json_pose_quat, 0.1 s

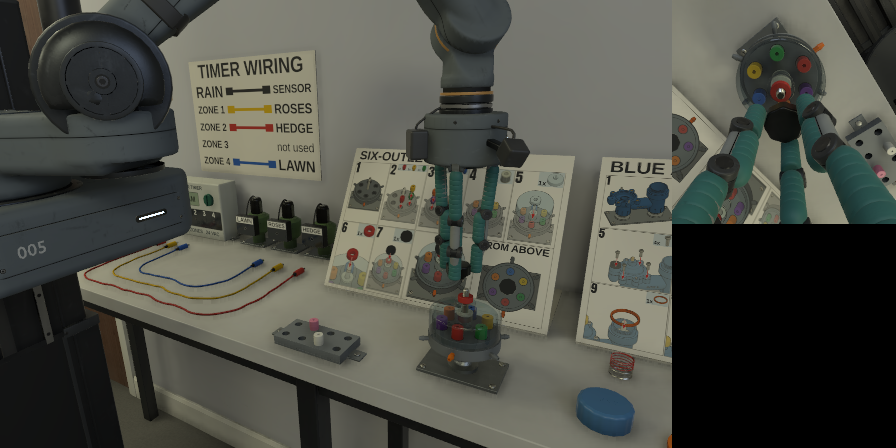R 444 361 156, 0 -1 -100, 9 -100 1, 31. Base. Camera 614 -211 388, -52 81 -28, 85 53 -4
{"arm": {"position": [0.444, 0.361, 0.156], "rotation": [0.004, 0.999, 0.047, -0.001], "gripper": 0.031}, "base": [0.000, 0.000, 0.000]}

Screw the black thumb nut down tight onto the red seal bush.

{"arm": {"position": [0.450, 0.358, 0.153], "rotation": [0.005, 0.999, 0.046, -0.001], "gripper": 0.029}}
